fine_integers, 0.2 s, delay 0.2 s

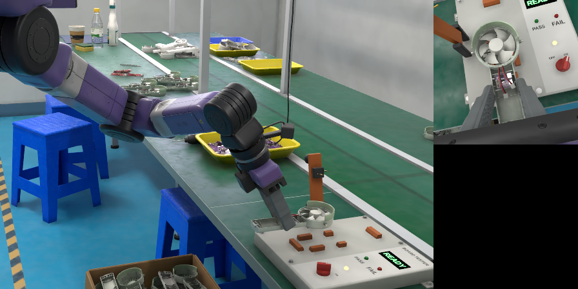R 793 -101 96, 47 0 -88, -1 -100 0, 37. Camera 237 -1113 623, 36 88 -31, 93 -36 4
79334,-10097,9638,-30475,130,-7618,3701

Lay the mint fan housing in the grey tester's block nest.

88021,-10741,9551,-30487,139,-7767,3317
